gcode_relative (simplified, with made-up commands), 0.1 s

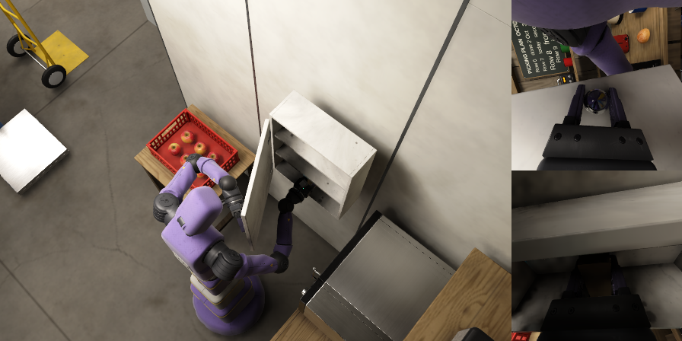R 538 -149 95, 100 1 -7, 1 -100 0, 35. L 170 -111 191, -45 -85 -28, 28 16 -95, 34. Camera -114 -571 1934, 26 31 -92, 68 -74 -6

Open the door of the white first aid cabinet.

T1 G91 G1 X0.0 Y0.0 Z0.0 A0.0 B0.0 C0.0 S54.1
T2 G91 G1 X0.1 Y0.3 Z0.0 A0.0 B0.0 C0.0 S0.7
